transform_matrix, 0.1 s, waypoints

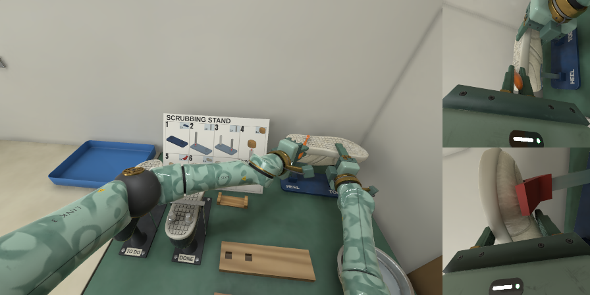R 699 -331 976, 100 -6 -1, -1 -1 -100, 76. L 622 -186 1045, 70 -68 -20, -20 9 -98, 10. Base. Head 8 39. Camera 136 11 1429, 77 11 -63, 14 -99 0
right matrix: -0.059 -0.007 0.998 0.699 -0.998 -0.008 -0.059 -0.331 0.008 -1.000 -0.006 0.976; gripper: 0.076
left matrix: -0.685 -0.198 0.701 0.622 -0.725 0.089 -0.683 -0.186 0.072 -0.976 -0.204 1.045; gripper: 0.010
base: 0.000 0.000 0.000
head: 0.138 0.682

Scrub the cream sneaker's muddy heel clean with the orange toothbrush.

right matrix: -0.060 -0.003 0.998 0.698 -0.998 -0.015 -0.060 -0.330 0.015 -1.000 -0.002 0.975; gripper: 0.072
left matrix: -0.683 -0.222 0.696 0.593 -0.726 0.095 -0.681 -0.171 0.085 -0.970 -0.226 1.040; gripper: 0.000
base: 0.000 0.000 0.001
head: 0.129 0.682
